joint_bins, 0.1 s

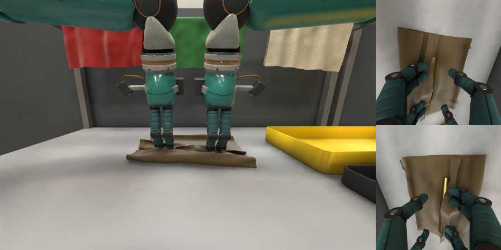R joints 109 51 -77 116 -107 85 90, 492 -57 39, 34 0 -94, -94 0 -34, 40, tips 0 -29 146, 12 28 147, -12 28 147. L joints 110 50 -78 114 -107 84 89, 501 50 41, 34 -1 -94, 94 -1 34, 40, tips 0 29 145, 12 -28 147, -12 -28 147. Torso joints 412. Base. Head 0 13. Camera 193 0 134, 98 0 -22, 0 -100 0

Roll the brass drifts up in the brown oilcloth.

128 128 128 128 128 128 128 82 128 128 128 128 128 128 128 128 128 128 128 128 128 128 128 128 81 128 128 128 128 128 128 128 128 128 128 128 128 128 128 128
